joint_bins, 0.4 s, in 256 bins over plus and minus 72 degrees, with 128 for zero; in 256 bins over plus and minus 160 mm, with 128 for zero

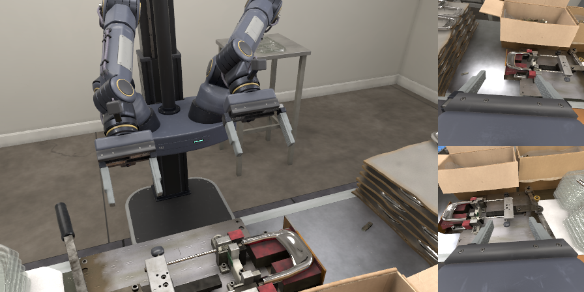R joints -37 43 -54 81 59 16 130, 714 -218 183, 84 1 -54, 1 -100 0, 78. L joints -13 38 18 75 104 -42 62, 691 62 221, 81 0 -59, 0 -100 0, 110. Torso joints 387. Camera 1262 -242 622, -80 28 -53, 33 94 0

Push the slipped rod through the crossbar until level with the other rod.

125 128 126 130 127 127 130 255 128 128 128 128 128 128 128 255 128
